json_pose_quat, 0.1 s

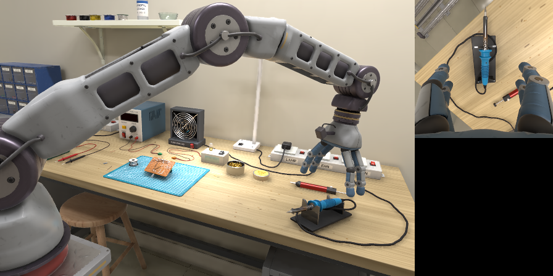R 785 -511 118, -10 7 -99, 60 80 0, 126, tips 19 -71 148, 18 72 147, -18 72 147, -18 -72 147. Base. Camera 24 -494 441, 87 38 -31, 41 -91 3
{"arm": {"position": [0.785, -0.511, 0.118], "rotation": [0.060, -0.313, -0.948, -0.019], "gripper": 0.126, "thumb": [0.019, -0.071, 0.148], "index": [0.018, 0.072, 0.147], "middle": [-0.018, 0.072, 0.147], "ring": [-0.018, -0.072, 0.147]}, "base": [0.000, 0.000, 0.000]}

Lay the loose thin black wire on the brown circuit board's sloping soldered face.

{"arm": {"thumb": [0.019, -0.076, 0.146], "index": [0.018, 0.074, 0.147], "middle": [-0.018, 0.074, 0.147], "ring": [-0.018, -0.074, 0.147]}}
